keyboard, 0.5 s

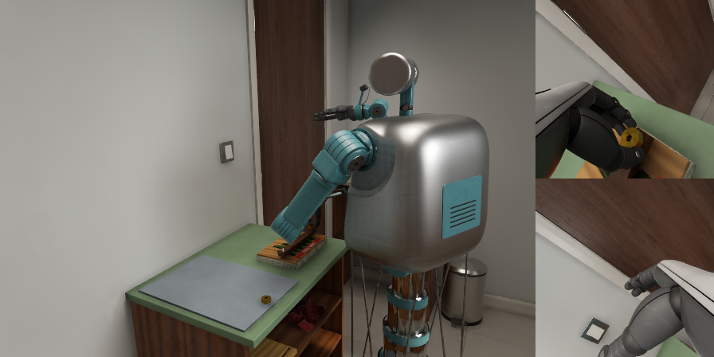R 208 108 1525, -98 3 -17, -16 23 96, 96, tips 15 -12 123, 21 106 124, 4 106 125. L 156 541 1440, 0 100 0, 57 1 -82, 25, tips 15 -26 125, 24 -66 126, 7 -67 126. Base. Camera 615, -1 23 97, 100 4 0

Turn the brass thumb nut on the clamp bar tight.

L> s1 e4 x17 thumb 1 -10 -3 index -1 5 -2 middle 0 4 -2
